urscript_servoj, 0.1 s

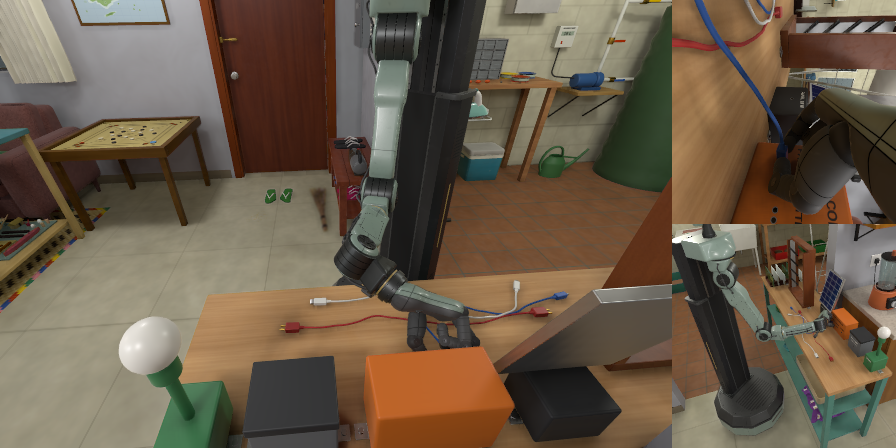R joints -33 16 87 62 -74 -127, 481 490 46, 41 70 -59, -79 60 17, 2, tips 23 40 129, 24 68 131, 8 54 76, -14 52 68. Torso joints 560. Base. Camera 837 583 557, -57 -62 -55, -73 68 -1
servoj([-0.5683, 0.2831, 1.5179, 1.0900, -1.2918, -2.2123])
rq_move(250)
set_thumb([0.023, 0.040, 0.129])
set_index([0.024, 0.068, 0.131])
set_middle([0.008, 0.054, 0.076])
set_ring([-0.014, 0.052, 0.068])
set_torso([0.560])
set_base([0.000, 0.000, 0.0000])

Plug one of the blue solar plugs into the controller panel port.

servoj([-0.5663, 0.2766, 1.5480, 1.0840, -1.3033, -2.1916])
rq_move(249)
set_base([0.000, 0.000, -0.0002])
